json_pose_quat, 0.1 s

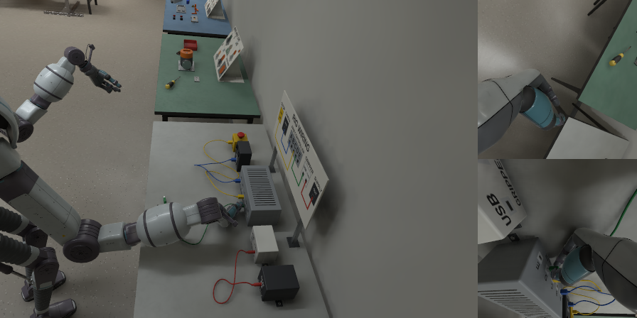R 816 -507 843, 95 26 -14, -17 10 -98, 0, tips 23 45 153, 24 70 155, 9 56 78. L 668 432 967, 67 -64 -37, 0 -50 86, 10, tips 22 -36 153, 23 -80 155, 9 -54 93. Base. Camera 168 -1133 1885, 52 55 -65, 79 -60 14
{"right": {"position": [0.816, -0.507, 0.843], "rotation": [0.549, -0.566, 0.501, -0.357], "gripper": 0.000, "thumb": [0.023, 0.045, 0.153], "index": [0.024, 0.070, 0.155], "middle": [0.009, 0.056, 0.078]}, "left": {"position": [0.668, 0.432, 0.967], "rotation": [0.464, 0.808, 0.180, 0.314], "gripper": 0.010, "thumb": [0.022, -0.036, 0.153], "index": [0.023, -0.080, 0.155], "middle": [0.009, -0.054, 0.093]}, "base": [0.000, 0.000, 0.000]}

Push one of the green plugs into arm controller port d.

{"right": {"position": [0.818, -0.508, 0.843], "rotation": [0.548, -0.566, 0.501, -0.358], "thumb": [0.025, 0.056, 0.150], "index": [0.026, 0.058, 0.151]}, "left": {"gripper": 0.011, "thumb": [0.021, -0.036, 0.153], "middle": [0.009, -0.054, 0.092]}}
